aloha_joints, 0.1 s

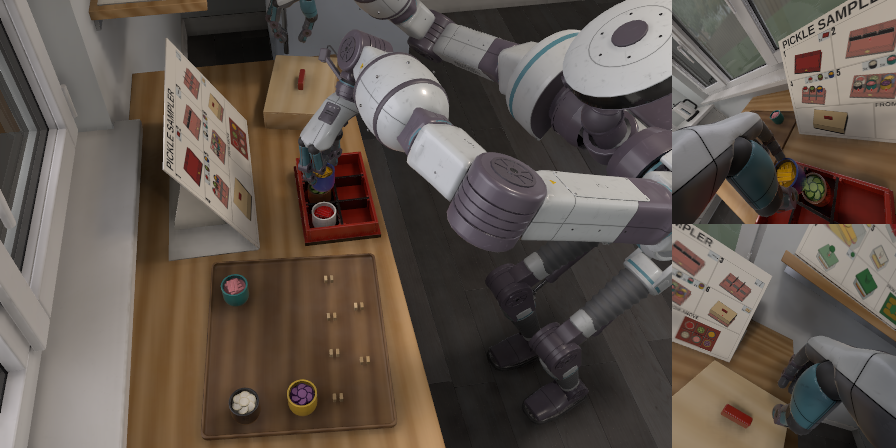R joints 37 68 45 116 58 -105 28, 541 -670 169, 6 -3 -100, 88 -48 6, 27, tips 22 34 153, 30 82 155, 6 82 154. L joints 149 -1 -93 95 81 -105 120, 651 -236 136, 0 1 -100, -88 -48 0, 28, tips 21 -24 153, 22 -90 155, 9 -55 79. Torso joints 278. Base. Camera 1027 670 1102, -27 -59 -76, -91 41 0
[2.592, -0.017, -1.624, 1.663, 1.409, -1.837, 2.101, 0.24, 0.021, -0.024, 0.153, 0.022, -0.090, 0.155, 0.009, -0.055, 0.079, 0.639, 1.190, 0.783, 2.019, 1.014, -1.835, 0.484, 0.23, 0.022, 0.034, 0.153, 0.030, 0.082, 0.155, 0.006, 0.082, 0.154, 0.278, 0.000, 0.000, 0.000]

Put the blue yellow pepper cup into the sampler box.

[2.590, -0.119, -1.615, 1.574, 1.412, -1.843, 2.116, 0.11, 0.023, -0.044, 0.149, 0.025, -0.071, 0.151, 0.009, -0.055, 0.079, 0.639, 1.188, 0.784, 2.019, 1.014, -1.834, 0.484, 0.23, 0.022, 0.034, 0.153, 0.030, 0.082, 0.155, 0.006, 0.083, 0.154, 0.279, 0.000, 0.000, 0.000]
